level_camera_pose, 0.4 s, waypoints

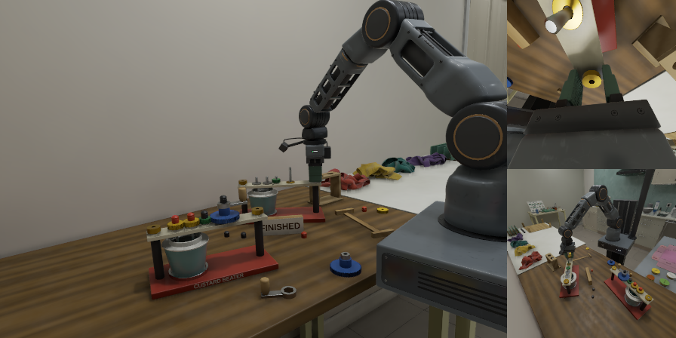R 181 231 999, 0 100 0, 18 0 98, 34. Base. Camera 365, -1 19 98, 100 6 0
R545558500500600500518500598034 B500500500

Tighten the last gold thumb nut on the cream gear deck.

R545558500500600500437500578034
